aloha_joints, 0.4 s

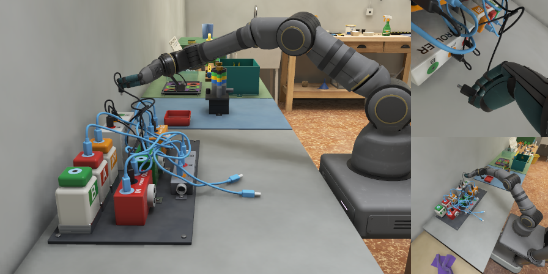R joints 21 48 -15 63 -81 -60 -7, 706 -182 204, 95 -18 -26, 18 98 0, 7, tips 12 27 104, 18 49 105, 3 46 105. Torso joints 521. Base. Camera 476 863 415, 0 -94 -33, -100 0 0
[0.367, 0.846, -0.256, 1.099, -1.413, -1.051, -0.121, 0.09, 0.012, 0.027, 0.104, 0.018, 0.049, 0.105, 0.003, 0.046, 0.105, 0.521, 0.000, 0.000, 0.000]

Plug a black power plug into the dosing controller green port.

[0.369, 0.901, -0.241, 1.088, -1.380, -1.037, -0.175, 0.00, 0.014, 0.041, 0.099, 0.017, 0.039, 0.101, 0.004, 0.043, 0.103, 0.521, 0.000, 0.000, 0.000]
